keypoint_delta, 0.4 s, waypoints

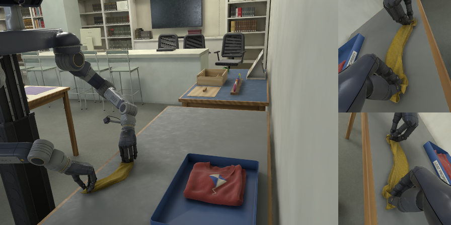R -348 582 868, 6 100 4, 79 -7 61, 0, tips 14 42 125, 16 57 126, 3 52 126, -13 47 122, -27 50 110. L -226 581 1061, 0 100 -9, -2 9 100, 0, tips 14 -42 124, 22 -51 126, 4 -53 125, -13 -47 122, -28 -49 109. Base. Camera 599, -2 32 95, 100 5 0

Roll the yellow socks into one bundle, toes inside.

R503504502500499501500499500t506533482i503481492m501490495r500501500l500499500 L501504499499501504499502504t506466482i497521490m501509495r500500500l500500500 B500500500
